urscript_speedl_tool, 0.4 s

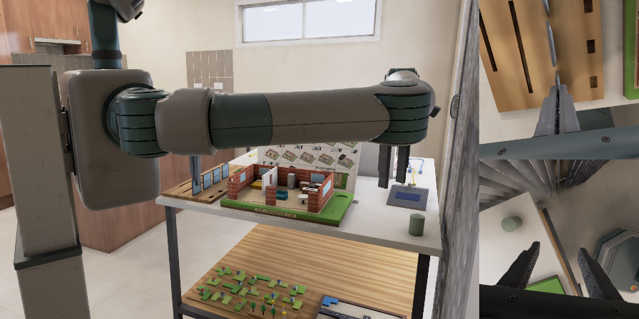R 404 300 912, 0 100 -1, -84 0 -55, 66. L -179 427 1333, 0 100 0, 89 0 -45, 3. Base. Camera 478, 0 25 97, 100 2 0

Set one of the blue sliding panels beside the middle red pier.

speedl(in_tool([0.000, 0.000, 0.000, 0.00, 0.00, 0.00]), a=5) # right
rq_move(124) # right
speedl(in_tool([0.000, 0.032, -0.122, 0.01, -0.01, 0.19]), a=5) # left
rq_move(255) # left
set_base([0.000, 0.000, 0.000])
